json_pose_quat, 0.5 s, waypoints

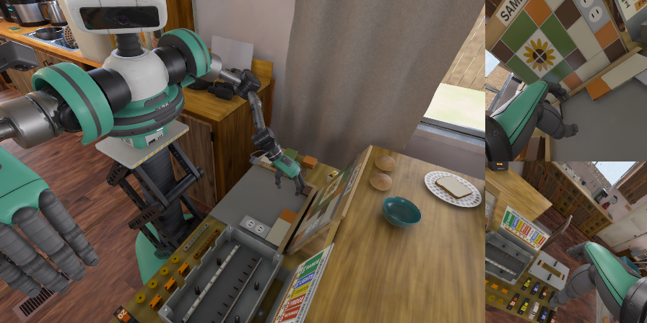R 408 -435 1291, 0 0 -100, 100 0 0, 96, tips 15 -12 123, 21 106 124, 4 106 125, -13 107 122, -28 104 102. L 497 179 868, 13 2 -99, -99 -2 -13, 57, tips 15 -11 124, 24 -83 125, 6 -83 125, -10 -40 66, -22 -40 60. Base. Camera 680 -458 1556, -39 64 -66, 85 53 2
{"right": {"position": [0.408, -0.435, 1.291], "rotation": [0.003, 0.707, 0.707, 0.000], "gripper": 0.096, "thumb": [0.015, -0.012, 0.123], "index": [0.021, 0.106, 0.124], "middle": [0.004, 0.106, 0.125], "ring": [-0.013, 0.107, 0.122], "little": [-0.028, 0.104, 0.102]}, "left": {"position": [0.497, 0.179, 0.868], "rotation": [0.052, -0.713, 0.698, -0.041], "gripper": 0.057, "thumb": [0.015, -0.011, 0.124], "index": [0.024, -0.083, 0.125], "middle": [0.006, -0.083, 0.125], "ring": [-0.010, -0.040, 0.066], "little": [-0.022, -0.040, 0.060]}, "base": [0.000, 0.000, 0.000]}

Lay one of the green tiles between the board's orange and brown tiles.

{"left": {"position": [0.419, 0.365, 0.867], "rotation": [0.007, -0.731, 0.682, -0.001], "ring": [-0.010, -0.040, 0.065]}}
